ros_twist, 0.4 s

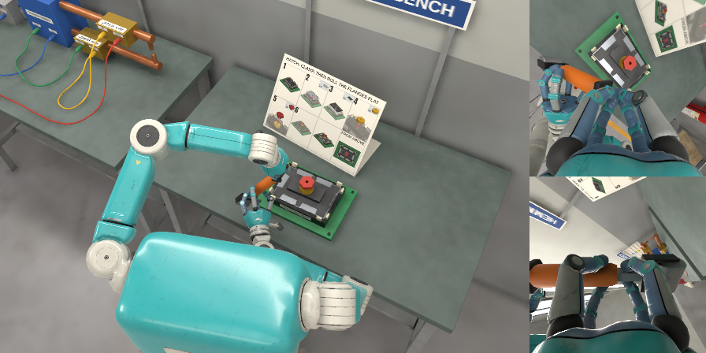R 439 8 170, 94 31 10, -30 95 -10, 27, tips 0 -26 122, 15 0 122, 0 14 122, -27 0 121. L 458 -75 290, 38 -14 -91, 90 -17 40, 0, tips 0 5 124, 5 0 123, 0 -5 122, -5 0 124. Base. Camera -403 -251 1522, 55 14 -82, 20 -98 -4

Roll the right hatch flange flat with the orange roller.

right_twist: {linear: {x: 0.001, y: 0.000, z: 0.001}, angular: {x: 0.00, y: 0.00, z: 0.00}}
right_gripper: {position: 0.012}
right_thumb: {thumb_x: 0.000, thumb_y: 0.000, thumb_z: 0.000}
right_index: {index_x: 0.000, index_y: 0.000, index_z: 0.000}
right_middle: {middle_x: 0.000, middle_y: 0.000, middle_z: 0.000}
right_ring: {ring_x: 0.000, ring_y: 0.000, ring_z: 0.000}
left_twist: {linear: {x: 0.001, y: 0.000, z: 0.001}, angular: {x: 0.00, y: 0.00, z: 0.00}}
left_gripper: {position: 0.000}
left_thumb: {thumb_x: 0.000, thumb_y: 0.000, thumb_z: 0.000}
left_index: {index_x: 0.000, index_y: 0.000, index_z: 0.000}
left_middle: {middle_x: 0.000, middle_y: 0.000, middle_z: 0.000}
left_ring: {ring_x: 0.000, ring_y: 0.000, ring_z: 0.000}
cmd_vel: {linear: {x: -0.006, y: 0.004}, angular: {z: -0.073}}
